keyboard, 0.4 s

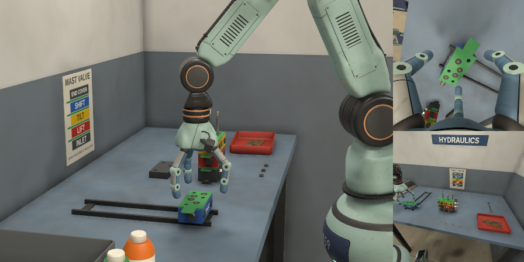R 0 413 1284, 0 100 0, -98 0 21, 107, tips 0 -61 147, 53 31 147, -53 31 147. Base. Camera 505, 0 22 98, 100 0 0

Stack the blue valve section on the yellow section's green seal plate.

> a3 f3 w6
